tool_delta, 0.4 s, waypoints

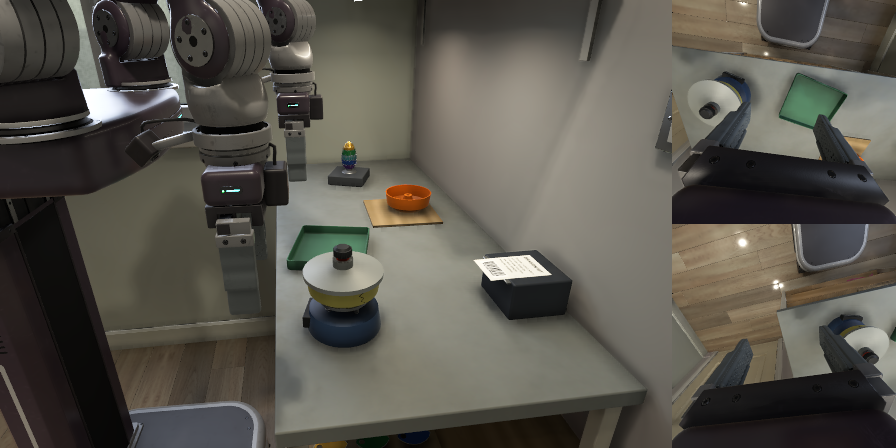R -95 229 392, 0 100 0, -8 0 100, 94. L -70 211 720, 0 100 0, -7 0 100, 89. Base. Camera 437, -1 41 91, 100 2 0

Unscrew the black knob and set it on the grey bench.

R499499501500500500500 L437358543500499555462 B500500500
